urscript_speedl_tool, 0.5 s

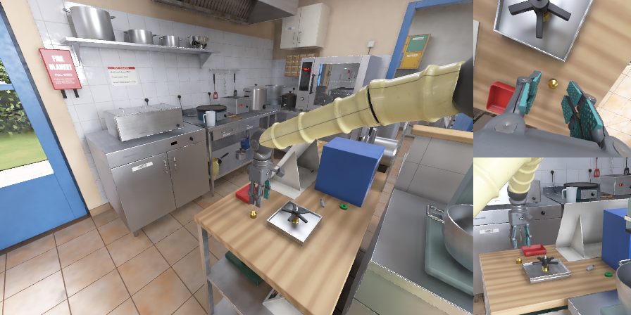R 89 450 597, 1 100 0, -60 1 -80, 50. Base. Camera 552, 0 42 91, 100 0 0

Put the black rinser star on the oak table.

speedl(in_tool([0.187, -0.087, -0.014, -0.01, 0.00, 0.06]), a=5)
rq_move(142)
set_base([0.000, 0.000, 0.000])
